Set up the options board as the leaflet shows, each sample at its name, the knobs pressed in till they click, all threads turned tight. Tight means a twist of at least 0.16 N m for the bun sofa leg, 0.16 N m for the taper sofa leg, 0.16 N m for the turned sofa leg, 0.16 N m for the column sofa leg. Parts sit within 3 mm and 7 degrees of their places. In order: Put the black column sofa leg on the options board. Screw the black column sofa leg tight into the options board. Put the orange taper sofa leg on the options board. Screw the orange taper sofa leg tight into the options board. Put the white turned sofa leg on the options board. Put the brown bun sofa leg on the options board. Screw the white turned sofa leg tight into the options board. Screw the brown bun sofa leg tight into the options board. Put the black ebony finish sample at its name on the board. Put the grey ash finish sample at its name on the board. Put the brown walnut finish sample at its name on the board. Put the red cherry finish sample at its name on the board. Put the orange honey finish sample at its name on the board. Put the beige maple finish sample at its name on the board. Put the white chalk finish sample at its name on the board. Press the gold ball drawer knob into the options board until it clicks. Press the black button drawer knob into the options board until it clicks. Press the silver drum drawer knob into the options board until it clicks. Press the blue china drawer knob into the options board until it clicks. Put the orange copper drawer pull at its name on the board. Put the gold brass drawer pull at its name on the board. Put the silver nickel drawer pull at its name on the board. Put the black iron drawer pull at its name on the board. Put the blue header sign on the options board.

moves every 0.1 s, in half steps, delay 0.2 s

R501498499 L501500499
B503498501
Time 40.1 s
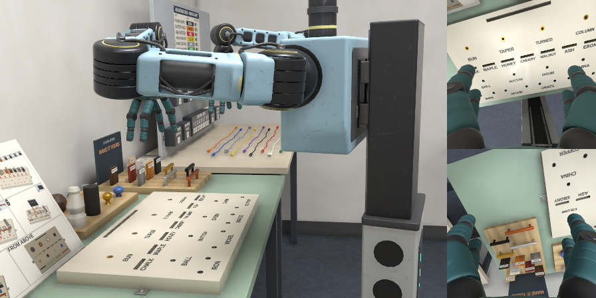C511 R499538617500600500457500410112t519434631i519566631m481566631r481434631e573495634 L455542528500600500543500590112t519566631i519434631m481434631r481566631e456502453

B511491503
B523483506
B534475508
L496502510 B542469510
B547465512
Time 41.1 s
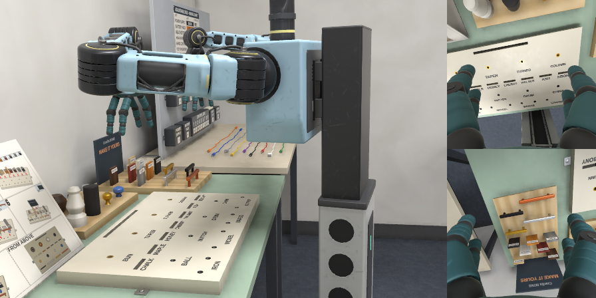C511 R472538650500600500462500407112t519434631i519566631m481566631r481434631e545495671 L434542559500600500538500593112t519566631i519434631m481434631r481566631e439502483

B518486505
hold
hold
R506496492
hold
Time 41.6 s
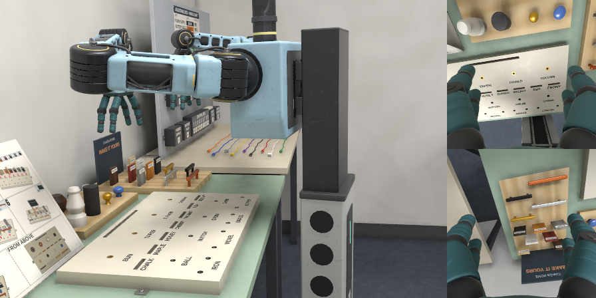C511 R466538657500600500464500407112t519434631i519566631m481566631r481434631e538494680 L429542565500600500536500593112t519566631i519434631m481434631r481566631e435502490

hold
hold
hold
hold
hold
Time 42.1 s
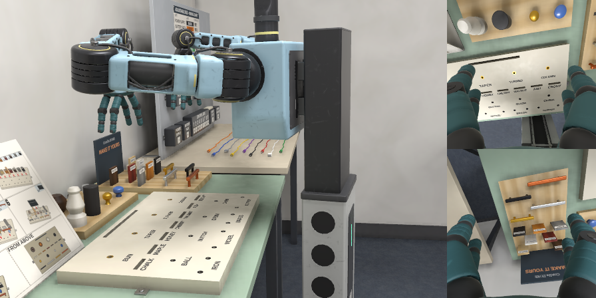C511 R465538658500600500464500407112t519434631i519566631m481566631r481434631e538495680 L428542566500600500536500593112t519566631i519434631m481434631r481566631e434502491

hold
hold
Lt500499500i500501500m500501500r500499500
L499506496500492500500t500488500i500512500m500512500r500488500
L494514494500482500500
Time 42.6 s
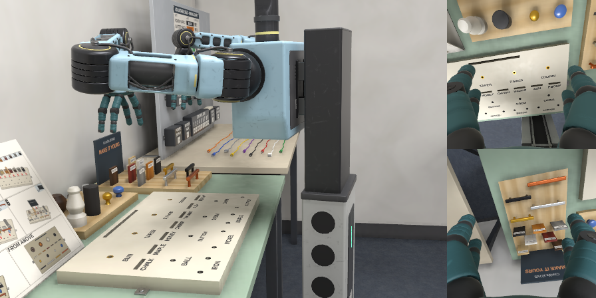C511 R465538658500600500464500407112t519434631i519566631m481566631r481434631e538495680 L428542566500600500536500593112t519566631i519434631m481434631r481566631e434502491

L486530491500464500500t500489500i500511500m500511500r500489500
L478542488500444500500t500489500i500511500m500511500r500489500
L470554487500418500500t500489500i500511500m500511500r500489500
L466558488501398501500t500489500i500511500m500511500r500489500
L463560488500386500500t500489500i500511500m500511500r500489500
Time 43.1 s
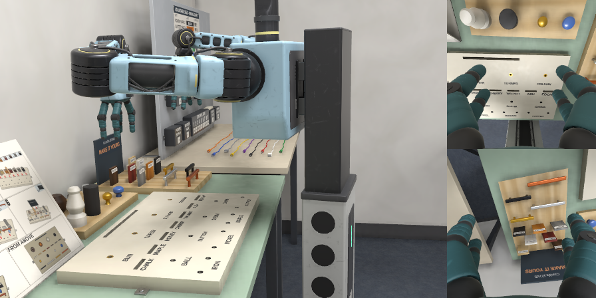C511 R465538658500600500464500407112t519434631i519566631m481566631r481434631e538495680 L424550564501600500498500600076t519545631i519453632m481453632r481547631e435505489

L462560490499380501500t500489500i500511500m500511500r500489500
L459558490499376501500t500489500i500511500m500511500r500489500
L458558491500376503500t500495500i500511500m500511500r500489500
L455558491501378501500t500495500i500505500m500505500r500495500
L453560492501384501500t500498499i500501499m500501499r500499499
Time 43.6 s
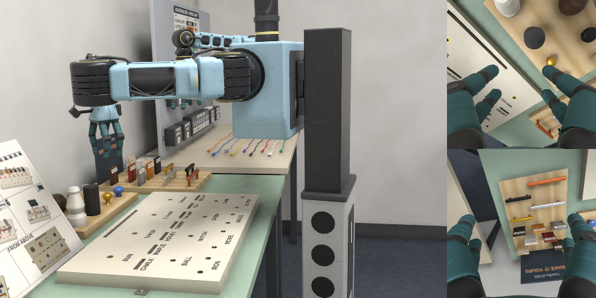C511 R465538658500600500464500407112t519434631i519566631m481566631r481434631e538495680 L415563562500600500420501560047t519531631i519468632m481468632r481532632e435511488

L453558492500402500500t500492498i500509498m500509498r500491498e498516510
L459556492499424501500t500499500i500501500m500501500r500499500e498516513
L469542494500454503500t500495500i500509499m500509499r500491499
L480530494t500502501i500499501m500499501r500501501
L493516496t500502500
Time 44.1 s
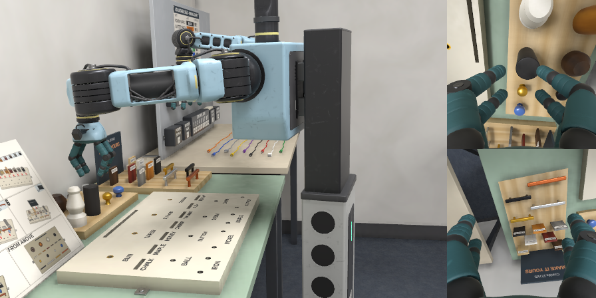C511 R465538658500600500464500407112t519434631i519566631m481566631r481434631e538495680 L406574561501600500400501506037t519526631i519473631m481473631r481527631e434515490

hold
Li500498500m500498500r500502500
L501500499
hold
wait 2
L503498497
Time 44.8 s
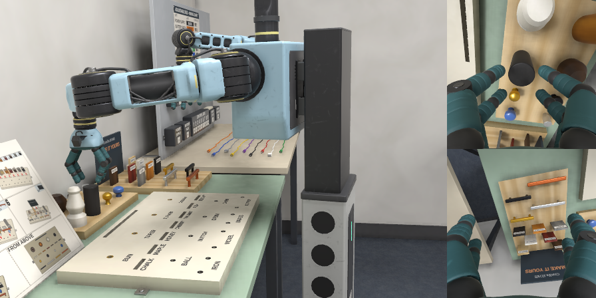C511 R465538658500600500464500407112t519434631i519566631m481566631r481434631e538495680 L405576561500600500400500503041t519528631i519472631m481472631r481528631e434516490

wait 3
L501516496
L500538497
L500556497
L501562499
L501554499500500500500
L503542497
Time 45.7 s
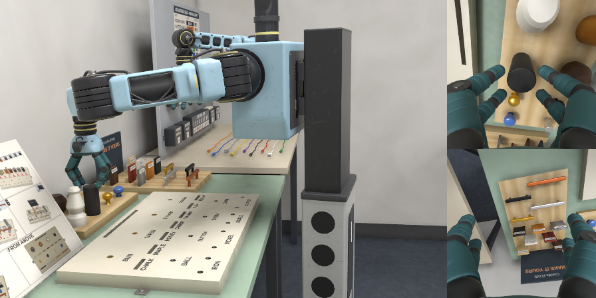C511 R465538658500600500464500407112t519434631i519566631m481566631r481434631e538495680 L405583560500600500400500503041t519528631i519472631m481472631r481528631e435519491

L503524497
hold
hold
hold
Lt500495500i500505500m500505500r500495500
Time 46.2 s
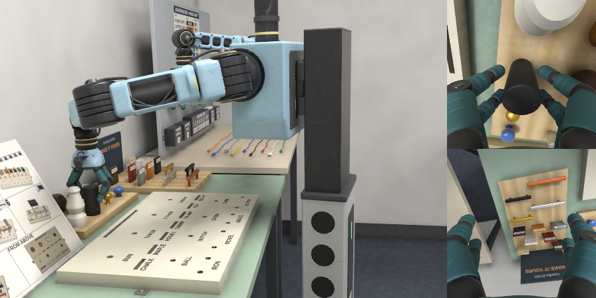C511 R465538658500600500464500407112t519434631i519566631m481566631r481434631e538495680 L405590560500600500400500503041t519528631i519472631m481472631r481528631e435521491

hold
Li500505500m500505500r500495500
Lt500496500i500505500m500505500r500495500
Lt500496500i500505500m500505500r500495500
Lt500496500i500505500m500505500r500495500
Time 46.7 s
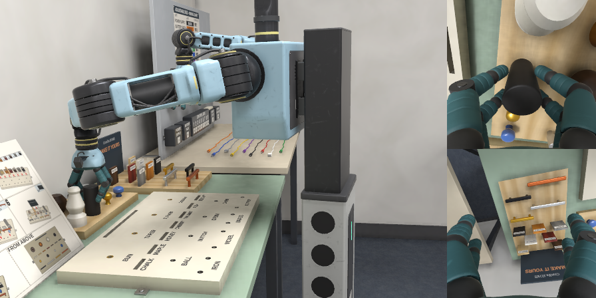C511 R465538658500600500464500407112t519434631i519566631m481566631r481434631e538495680 L405590560500600500400500503030t519523631i519477631m481477631r481523631e435521491

Lt500496500i500505500m500501500r500499500
Lt500499500i500503499m500504499r500496499
Lt500494498i500511496m500512496r500488496
Lt500492496i500514494m500516494r500484494
L501492499t500492497i500513495
L501484499m500514495
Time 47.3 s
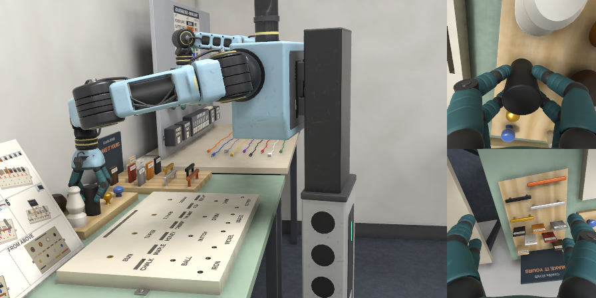C511 R465538658500600500464500407112t519434631i519566631m481566631r481434631e538495680 L405590560500600500400500503021t519519630i519482631m481481631r481520631e435521491

L501472499
L504464499500498500500
L516458504500492500500r500486495
L531458509500484500500t500492498i500514495m500515495r500484494
L552466516500474500500t500491497i500516494m500517493r500482493
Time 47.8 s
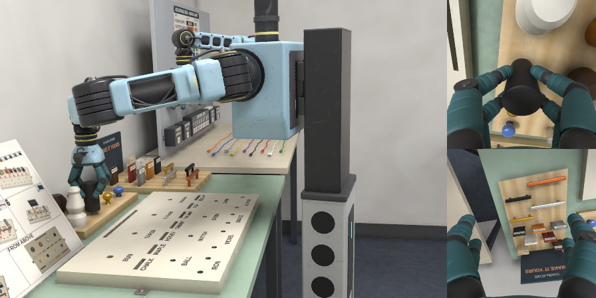C511 R465538658500600500464500407112t519434631i519566631m481566631r481434631e538495680 L405586560500600500400500502020t519518630i519482630m481481631r481520631e435519490

L569474522500466500500t499490496i500517493m500519492r500480492
L576482526500460500500
L577486528501456499500t499490497i500517493
L576492529500454497500
L573496529500454497500
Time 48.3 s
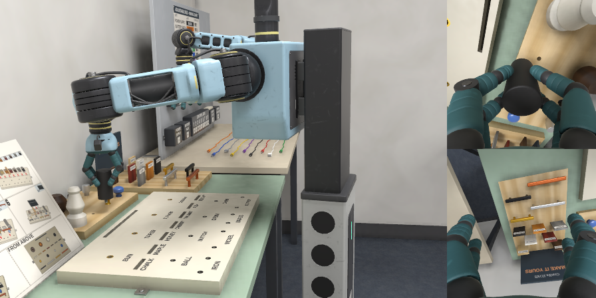C511 R465538658500600500464500407112t519434631i519566631m481566631r481434631e538495680 L417579565499600500402499480019t519518630i519483630m481482630r481519631e435518491

L570500529500454500500
L570502529500452500500
L572504531500452500500e497504531
L575504531501452499500
L577506534501454499500
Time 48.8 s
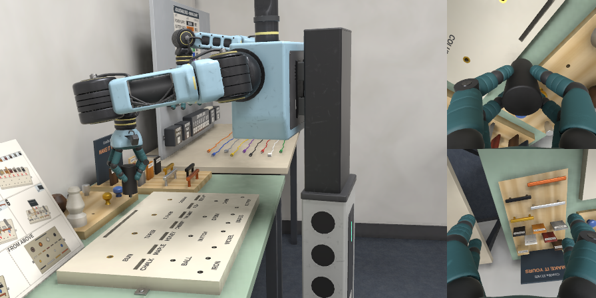C511 R465538658500600500464500407112t519434631i519566631m481566631r481434631e538495680 L433579572500600500415500447019t519518630i519483630m481482630r481519631e434520496

L583508536501456499500
L582510538500464500500
L574512536500472500500
L556512526
L537510515
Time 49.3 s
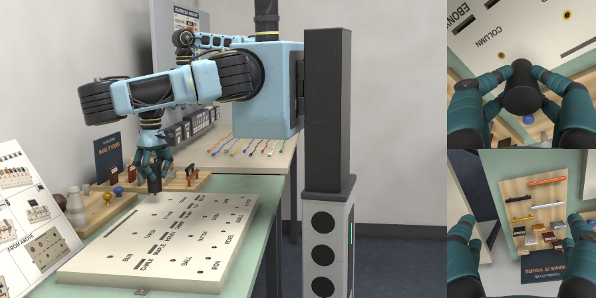C511 R465538658500600500464500407112t519434631i519566631m481566631r481434631e538494680 L449581580500600500436500423019t519518630i519483630m481482630r481519631e434522506

L520506506501498499500
hold
L504502499
hold
hold
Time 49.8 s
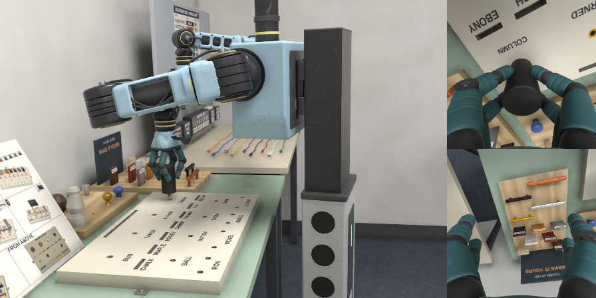C511 R465538658500600500464500407112t519434631i519566631m481566631r481434631e538494680 L456583583500600500440500420019t519518630i519483630m481482630r481519631e435524509

hold
L503500497
L503504497
L503508497
L500510497
L500510497
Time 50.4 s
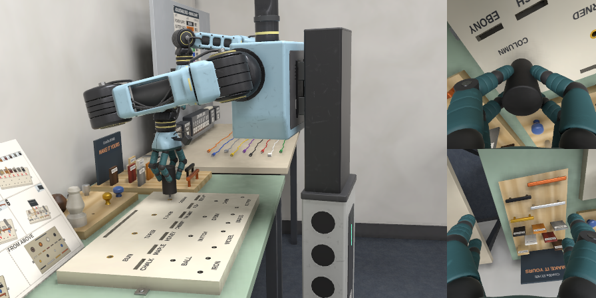C511 R465538658500600500464500407112t519434631i519566631m481566631r481434631e538494680 L456584583500600500440500420019t519518630i519483630m481482630r481519631e435524510

L500512497
L501512499
L501512499
L501510499
hold
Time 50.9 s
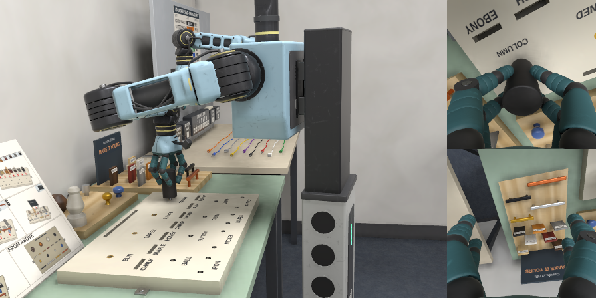C511 R465538658500600500464500407112t519434631i519566631m481566631r481434631e538494680 L456587583500600500440500420019t519518630i519483630m481482630r481519631e435525510

L501504499
L501502499
hold
hold
L501502499500546500500
L501502499500592500500
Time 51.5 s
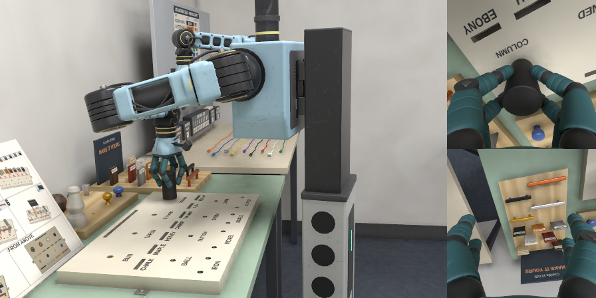C511 R465538658500600500464500407112t519434631i519566631m481566631r481434631e538494680 L456587583500600500439500421019t519518630i519483630m481482630r481519631e435526510

L501502499500628500500
L501502499500638500500
L501500499500640500500
L501500499500640500500e497480506
L501500499500640500500
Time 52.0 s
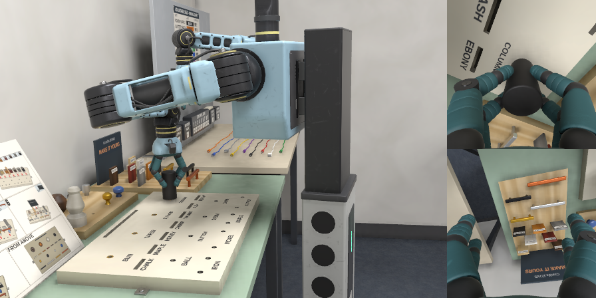C511 R465538658500600500464500407112t519434631i519566631m481566631r481434631e538494680 L456587583500600500400500491019t519518630i519483630m481482630r481519631e435523510

L501500499500640500500
L503500500500640500500i501517493m501518493r501480492
L503500500500640500500
L503500500500640500500
L503500500500632500500
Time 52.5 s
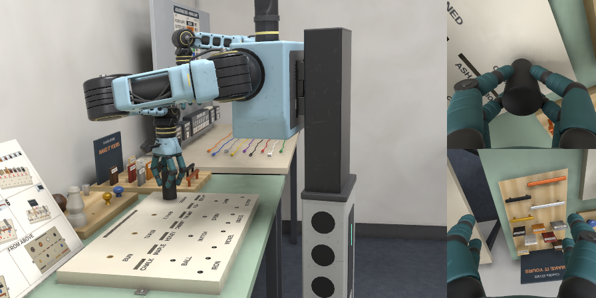C511 R465538658500600500464500407112t519434631i519566631m481566631r481434631e538494680 L456588583500600500442500581019t519518630i519483630m481482630r481519631e434519511

L503500500500594500500
hold
hold
hold
hold
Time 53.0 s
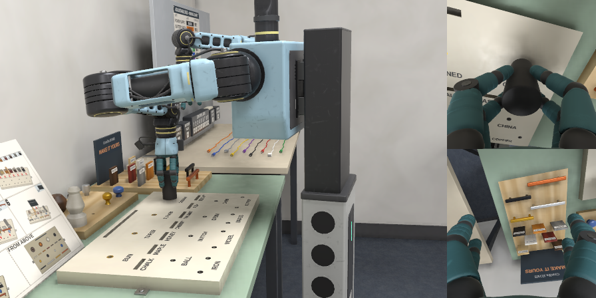C511 R465538658500600500464500407112t519434631i519566631m481566631r481434631e538494680 L456588583500600500500500600019t519518630i519483630m481482630r481519631e434518511

R503502492500490500500t500506500i500494500m500494500r500506500 L503500500500500500500t499493497i501513495m501514495r501485494
R502506484500478500500t500512500i500488500m500488500r500512500 Lt500498500i500504499m500505499r500495499
R502514473500456500500t500511500 Lt500501500i500499500m500499500r500501500
R501520460500434500500t500511500i500489500m500489500r500511500 Lt500503500i500497500m500497500r500503500
R499526450500406500500t500511500i500489500m500489500r500511500 L504494499t500505500i500496500m500496500r500505500
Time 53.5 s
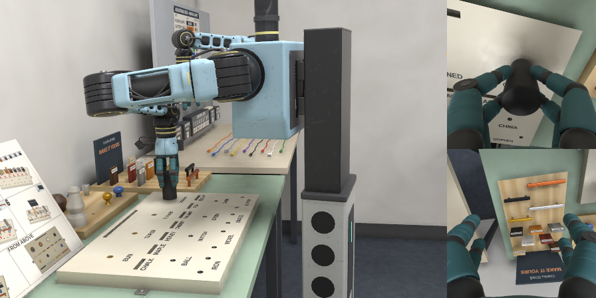C511 R465539656500600500475500403095t519445631i519556632m481556632r481444632e537495680 L456587583500600500500500600021t519518630i519481631m481480631r481520631e434518511

R498528443500386500500t500511500i500489500m500489500r500511500 L503488497t500509501i500492500m500493500r500508500
R496530442500374500500t500511500i500490500m500490500r500510500e475502497 L503474497t499509501i500492500m500493500
R498528443499370501500t500511500i500490500m500490500r500510500e473500495 L500462497t499505500m500496500r500504500e496476499
R496526445499366501500t500511500i500489500m500489500r500511500e472500494 L500450497t500501500i500498500
R496524448500366500500t500510500i500489500m500489500r500511500 L499444496500498500500
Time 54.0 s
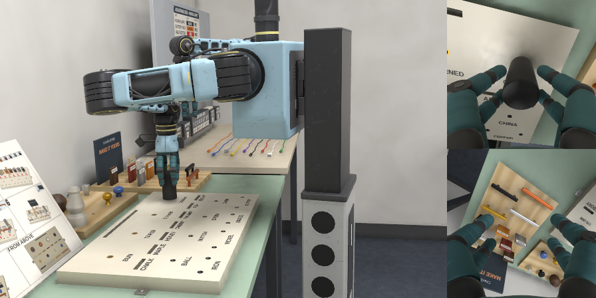C511 R464546645500600500553500415064t519461632i519542632m481542632r481458632e532495679 L456584583500600500500500600041t518529631i519472631m481472631r481528631e434516511

R495522449500366500500t500505499i500490499m500490499r500510499 L489446491499488499500
R495522452500366500500t500504499i500495499m500495499r500505499 L471450481500472500500
R496522450499366501500t500503499i500496499m500496499r500504499 L445456467500448500500
R495520452499364501500t500509499i500489498m500489498r500511498e469504491 L421462454500426500500
R495518452499366501500t500502500i500495500m500495500r500505500e468502490 L399470445500404500500
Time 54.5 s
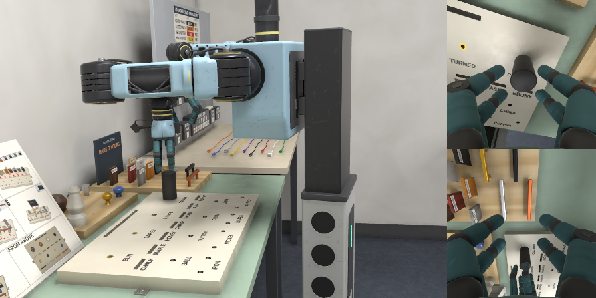C511 R463551633500600500599500510041t519472630i519529631m481529631r481471631e525497678 L450572580500600500480500598041t519528631i519471631m481472631r481528631e433510506

R495518455500366500500t500498501i500501501m500501501r500499501e466502488 L388478442500388500500
R495518455500366500500e466506488 L385482442500378500500
R496518456500364500500e465508487 L386486443500372500500
R496518456500364500500e465510487 L388490448499370501500
R496518456499366501500i500501500m500501500r500499500e466508485 L389492449499370501500
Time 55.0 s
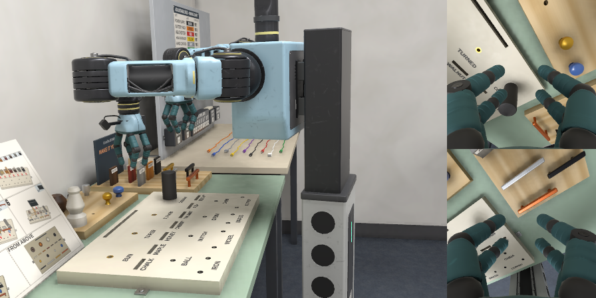C511 R462556623500600500544500590040t519472631i519528631m481528631r481472631e518498676 L425568568501600501412500548041t519528631i519471631m481472631r481528631e434508492

R495518455499366501500 L387494450499370501500
R495518455499366501500 L385492450499370501500
R495518455500366500500 L382492450499372501500
R495518455500366500500 L380494449499378501500
R494520453500364500500e461510477 L380494449499390501500
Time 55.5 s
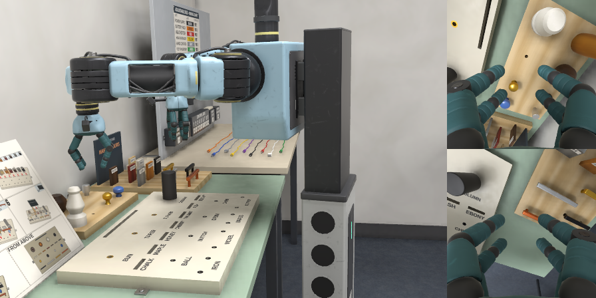C511 R460559615500600500456500590040t519472631i519529631m481529631r481471631e511500672 L403566558501600500407501463041t519528631i519471631m481472631r481528631e435508488

R495520452499364499500e461506474 L385494450500406503500
R494520450499364499500 L399496456500434503500
R495520449499366499500 L416498465500462503500
R494520445499366501500 L441500474
R494522442499366501500 L462502484
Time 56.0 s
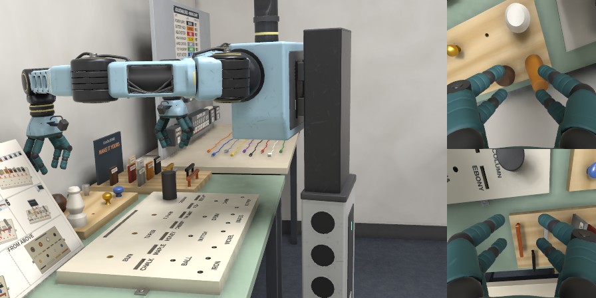C511 R458564603501600500400501500040t519472631i519529631m481529631r481471631e502502667 L377566547501600500449501414040t519528631i519471631m481472631r481528631e434509494

R492524438499366501500 L482502493
R494526433499374501500
R494528431499400501500e455512451
R495528432500432500500 L503500500499500501500
R496526445500462500500
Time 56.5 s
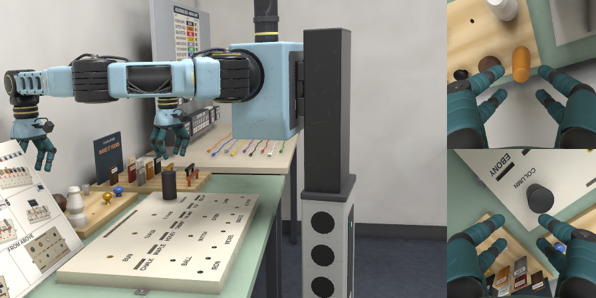C511 R457569591500600500434500425040t519472631i519529631m481529631r481471631e492506658 L373566545501600500449501414040t519528631i519471631m481472631r481528631e433509497

R498522463
R500512483499494501500 L504498501
hold
R503500500
hold
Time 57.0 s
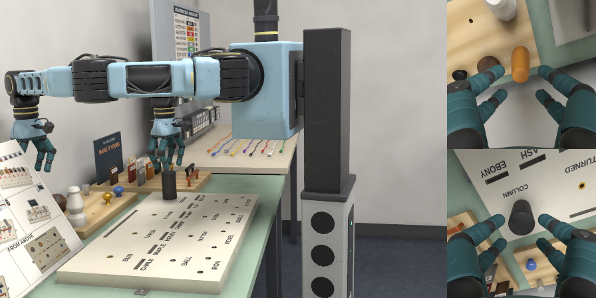C511 R456574583500600500447500415040t519472631i519529631m481529631r481471631e487507651 L373566545500600500449500414040t519528631i519471631m481472631r481528631e433509497

hold
hold
hold
R504498501 L504498501
hold
L503498503
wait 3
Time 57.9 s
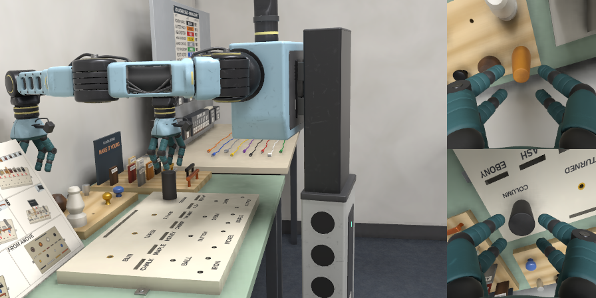C511 R456573583500600500447500415040t519472631i519529631m481529631r481471631e488507652 L373566546500600500449500414040t519528631i519471631m481472631r481528631e433509498

R503518500 L504516499
R501538501 L504536499
R501558501499500499500 L503560500
R501564501 L501574501500498500500
R501556501 L501578501
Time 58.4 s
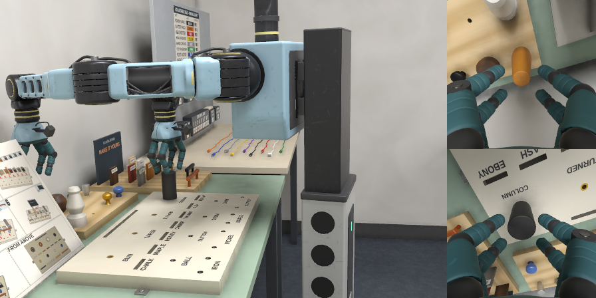C511 R456579583500600500447500415040t519472631i519529631m481529631r481471631e487510651 L373572546500600500449500414040t519528631i519471631m481472631r481528631e433511498

R503542500 L503574500
R503522500 L506558500
L506538500
L504520499
R501500501
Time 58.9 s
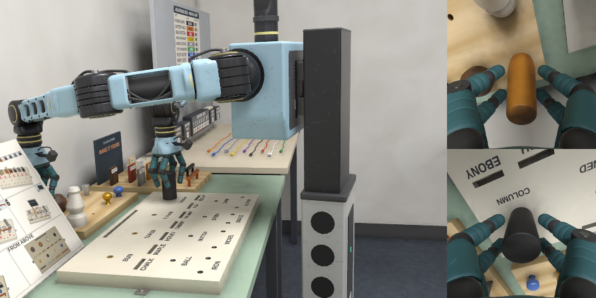C511 R456587583501600499447500415040t519472631i519529631m481529631r481471631e487514650 L373587546501600500450500413040t519528631i519471631m481472631r481528631e433518500

hold
hold
hold
Rt500506500i500495500m500495500r500505500 Lt500495500i500505500m500505500r500495500
hold
Rt500506500i500494500m500494500r500506500 Lt500495500m500505500
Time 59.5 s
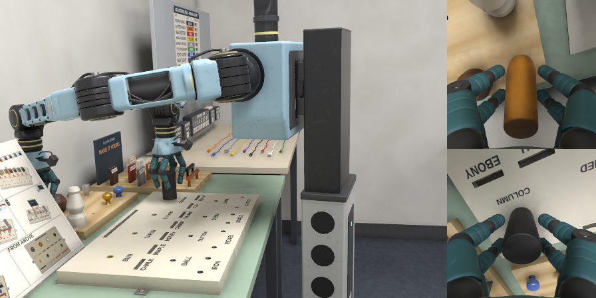C511 R456587583501600499447500415036t519475631i519527631m481527631r481473631e487514650 L373587546500600500450500413036t519525631i519473631m481474631r481526631e434518500

Rt500506500i500494500m500494500r500506500 Lt500495500i500504500m500505500r500496500
Rt500506500i500494500m500494500r500506500 Lt500496500i500504500m500505500r500496500
Rt500501500i500494500m500494500r500506500 Lt500496500i500504500m500505500r500496500
R503498500500504500500i500499500m500499500r500506500 Lt500496500i500504500m500505500r500496500
R503500500500514500500t500505498i500494498m500494498r500505498 Lt500501500i500504500m500499500r500496500
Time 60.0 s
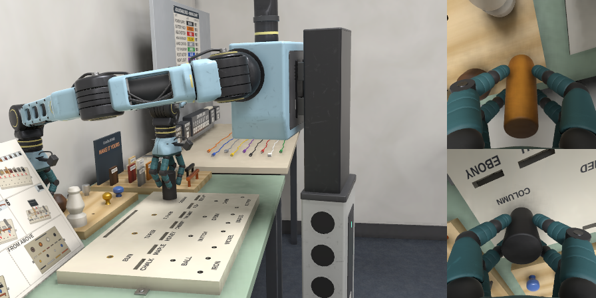C511 R456587583501600499447500415025t519480632i519521632m481520632r481480632e487514650 L373587546500600500450500413024t519519631i519479631m481480631r481520631e434518500

R503500500500552500500t500511496i500487495m500487495r500512495 Lt499500500i500500501m500501500r500500501
R503500500500594500500t500512496i500485494m500485494r500514494 Lt500495498i500507498m500509497r500493498
R501498501503624500500t500510497 Lt500489496i500514495m500517494r500486495
R501498501501636499500t500511496i500484494m500484494r500515494 L503498500t500486495i500519492m500521492r500481492
R501498501501638499500t500512496i500482493m500483493r500517493 L503492500m500519492
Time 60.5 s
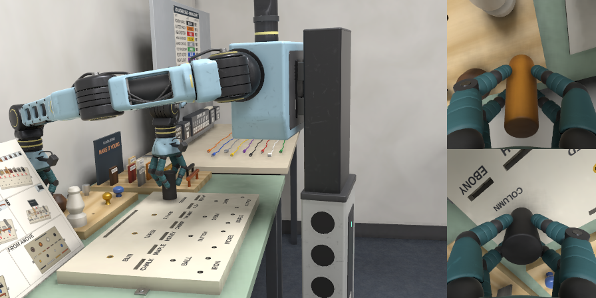C511 R456588583501600500415500447021t519482631i519519631m481519631r481482631e487515651 L373587546500600500450500413020t519518630i519482631m481482631r481518631e434518500

R501498501500640500500t499513495i500481492m500481492r500519492 L504484501
R503498500501640501500 L504470501
R503498500501640501500m500482493 L504460501
R503498500501638501500 L514454509500498500500
R501498501500638500500 L528454520500496500500
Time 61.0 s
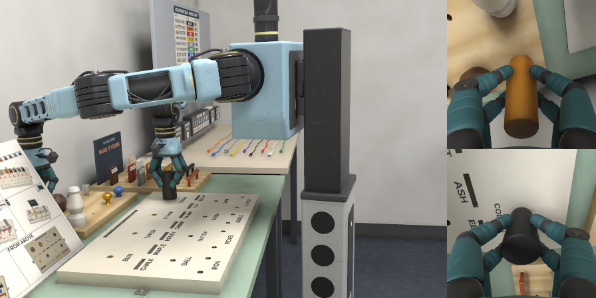C511 R456588583501600500411501546020t519482630i519519631m481518630r481482631e488518651 L373584546500600500450500413019t519517630i519482630m481483631r481517630e433516499

R501498501501640499500 L553454532500492500500
R501498501501640499500e501512499 L574454539500488500500e502472470
R501498501503640500500 L599458538500482500500
R501498501501640501500 L616464530500480500500
R501498501501640501500 L626472511500476500500
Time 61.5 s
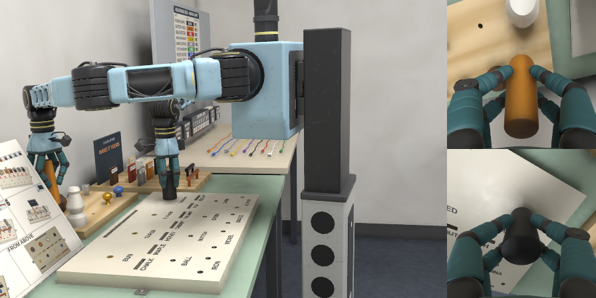C511 R456588583501600500495500600020t519482630i519518630m481518631r481482631e488521651 L384574552500600500456500410019t519517630i519482630m481483631r481517630e434511493

R501498501501640499500 L630478493500476497500
R501498501501640499500 L629486472500474497500
R501498501501640499500 L625494454500474497500
R501498501501640499500 L618504438500474497500
R501498501500640500500e504512501 L610510426500474497500
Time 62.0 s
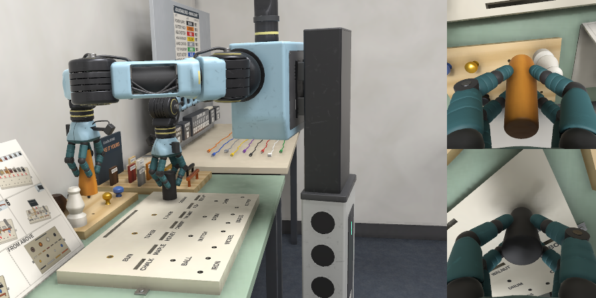C511 R456588583501600500584499554020t519483630i519519630m481518631r481482631e489525651 L411570550499600500473500404019t519517630i519482630m481483631r481517630e438509478

R503498503500638500500 L603516416500478497500
R504498501501638499500 L595520408500480497500
R503498500501640499500 L586526405499486499500
R503498500501640499500 L576530406499488499500
R503498500500640500500 L565530415497490497500
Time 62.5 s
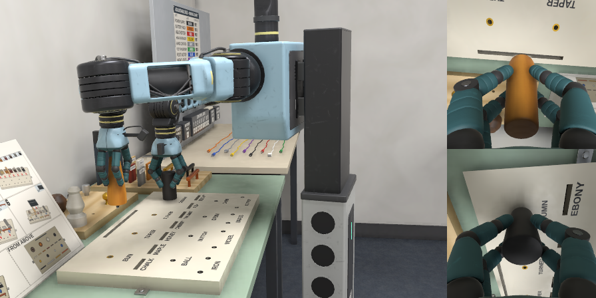C511 R455588583501600500584499446020t519483630i519519631m481519631r481483631e490528651 L434574530499600501489501401019t519517630i519482630m481483631r481517630e450511458

R503498500500640500500 L550528429500490497500
R503498500501640499500 L535524450499492499500
R503498500501632499500 L520518469499494499500
R503498500500592500500 L510510485
R503498500500548500500 L506504494
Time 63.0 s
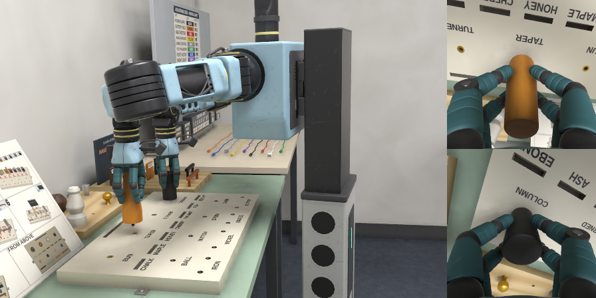C511 R456588583501600500507500400020t519483630i519519631m481518631r481482631e492533650 L442579518499600500495500400019t519517630i519482630m481483631r481517630e465512446

hold
Rt500510497i500484494m500484494r500515494 L504500499
Rt500508498i500487496m500486495r500512495
Rt499510497i500485494m500485494r500514494 L503498500
Rt499509497i501487495m501487495r501513495
Rt499507498i500490497m500490497r500510497 L501498501
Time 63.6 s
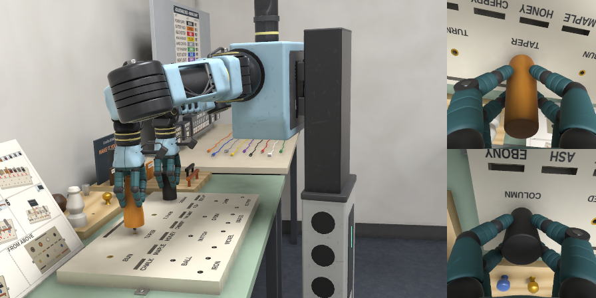C511 R456588583501600500486500401020t519482631i519519631m481518631r481482631e492534650 L442580517500600500496500400019t519517630i519482630m481483631r481517630e466512445

Rt500502499i500497499m500497499r500503499 L501500501
R501498501500492500500t500499500i500501500m500501500r500499500 L500504500
R501498501499452501500t500497500i500503500m500503500r500497500 L503506500
R501498501499408501500t500496500i500504500m500504500r500496500 L503508500
R503498500499376501500 L503510500
R501500501500366500500r500499500 L501510501
R501500501500362500500t500499500r500499500 L501512501
